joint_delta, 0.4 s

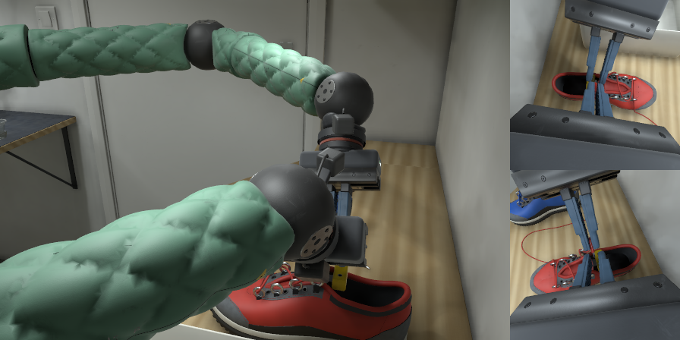R joints 84 46 -86 96 107 -46 -40, 882 -102 134, 24 70 -68, 97 -20 13, 14. L joints 92 27 -95 83 -59 55 -60, 887 -70 145, -3 -65 -76, -97 21 -15, 4. Torso joints 556. Base. Camera 863 -610 467, -15 91 -38, 99 15 -1

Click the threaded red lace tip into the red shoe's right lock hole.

R529527495464556373446546 L528484472495477521537496 T499 B500500500
